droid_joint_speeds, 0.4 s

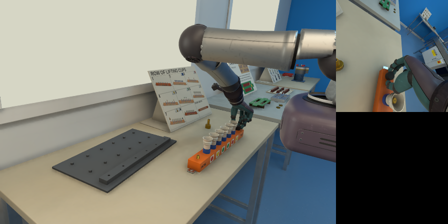R joints -8 89 -65 98 71 33 35, 380 -380 53, 0 1 -100, -35 -94 -1, 26, tips 15 26 124, 24 68 125, 6 67 125, -10 40 66, -22 39 59. Torso joints 848. Base. Camera 96 671 418, 51 -81 -29, -84 -55 6

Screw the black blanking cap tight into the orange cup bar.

[-0.08, 0.39, -0.41, -0.35, -0.45, 0.87, 1.40, 0.76, 0.000, 0.011, 0.001, 0.000, 0.007, 0.000, 0.000, 0.006, 0.000, 0.000, 0.000, 0.000, 0.000, 0.000, 0.000, 0.001, 0.000, 0.000, 0.000]
